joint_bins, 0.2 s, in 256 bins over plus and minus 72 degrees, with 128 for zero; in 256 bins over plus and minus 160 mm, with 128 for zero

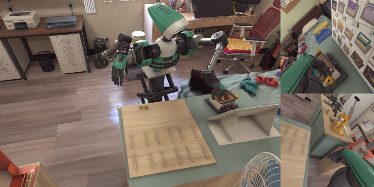R joints 129 102 -69 128 -100 115 -126, 327 -449 309, 0 0 -100, 76 -65 0, 96, tips 15 -12 123, 21 106 124, 4 106 125, -13 107 122, -28 104 102. L joints 129 13 -121 81 95 -99 134, 568 107 136, 1 0 -100, -25 -97 -1, 18, tips 15 -30 124, 24 -62 125, 7 -62 125, -10 -42 56, -22 -42 51. Torso joints 191. Base. Camera 1133 -711 925, -68 32 -66, 42 91 0

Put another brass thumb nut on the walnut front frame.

128 128 128 128 128 128 128 255 128 128 128 128 128 128 128 128 128 128 128 128 128 128 128 123 126 126 111 137 118 143 7 128 128 128 128 128 128 128 128 128 128 128 128 128 128 128 128 128 128 128
